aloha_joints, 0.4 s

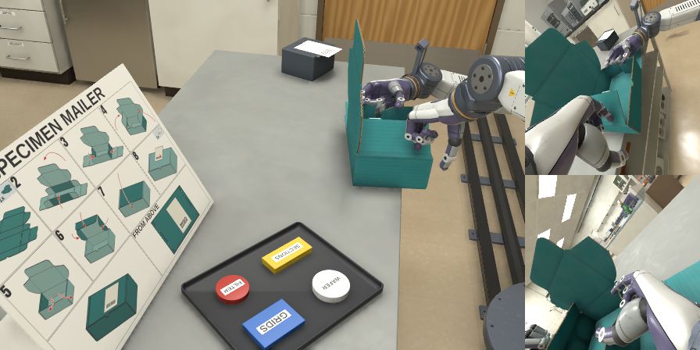R joints 21 21 -20 91 98 -38 26, 596 -41 853, -5 100 3, 100 5 -4, 41, tips 16 8 125, 17 84 125, 6 44 73, -10 40 65, -21 39 59. L joints 98 66 -99 122 83 -49 14, 486 185 878, 2 -1 -100, -70 72 -2, 35, tips 15 -11 124, 15 -79 125, 6 -44 74, -10 -40 66, -21 -39 60. Torso joints 568. Base. Camera 564 1030 1374, 23 -79 -57, -96 -28 0
[1.715, 1.150, -1.734, 2.134, 1.454, -0.857, 0.238, 0.37, 0.015, -0.011, 0.124, 0.015, -0.079, 0.125, 0.006, -0.044, 0.074, -0.010, -0.040, 0.066, -0.021, -0.039, 0.060, 0.369, 0.364, -0.353, 1.594, 1.709, -0.671, 0.459, 0.43, 0.016, 0.008, 0.125, 0.017, 0.084, 0.125, 0.006, 0.044, 0.073, -0.010, 0.040, 0.065, -0.021, 0.039, 0.059, 0.568, 0.000, 0.000, 0.000]

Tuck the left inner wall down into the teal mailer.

[1.705, 1.015, -1.728, 1.939, 1.762, -0.872, -0.236, 0.39, 0.015, -0.011, 0.124, 0.015, -0.084, 0.126, 0.006, -0.044, 0.074, -0.010, -0.040, 0.066, -0.021, -0.039, 0.060, 0.373, 0.366, -0.357, 1.585, 1.706, -0.674, 0.469, 0.43, 0.015, 0.008, 0.125, 0.015, 0.086, 0.125, 0.006, 0.044, 0.072, -0.010, 0.040, 0.065, -0.021, 0.039, 0.059, 0.566, 0.000, 0.000, 0.000]
